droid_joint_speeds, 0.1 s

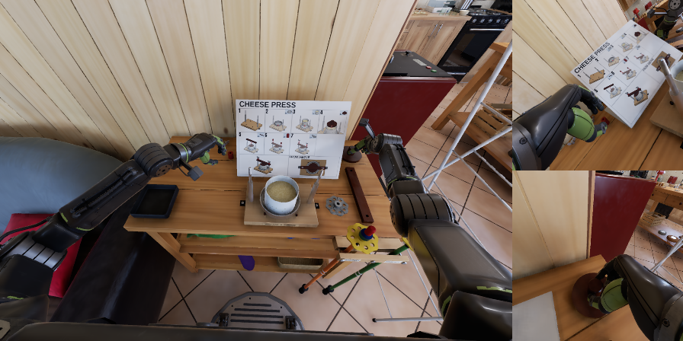R joints 56 23 -13 30 24 -39 41, 730 -412 41, 35 33 -87, 70 -71 1, 15, tips 15 25 124, 16 67 125, 6 43 72, -10 40 64, -21 39 58. L joints 36 48 -41 113 41 -44 22, 544 147 162, 37 -24 -90, -78 45 -45, 23, tips 15 -28 124, 24 -65 125, 6 -66 125, -10 -40 66, -21 -39 60. Torso joints 436. Base. Head 2 49. Camera 102 2 602, 66 2 -75, 3 -100 0

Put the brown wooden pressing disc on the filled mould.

[-0.08, 0.08, 0.02, 0.36, -0.04, -0.26, 0.11, 1.00, 0.000, 0.000, 0.000, 0.000, 0.000, 0.000, 0.000, 0.001, -0.017, 0.000, 0.000, -0.017, 0.000, 0.000, 0.000, 0.00, 0.00, 0.00, 0.01, 0.00, 0.00, 0.00, 0.77, 0.000, 0.000, 0.000, 0.000, 0.000, 0.000, 0.000, 0.000, 0.000, 0.000, 0.000, 0.000, 0.000, 0.000, 0.000, 0.000, 0.000, 0.000, 0.00, 0.00, 0.00]
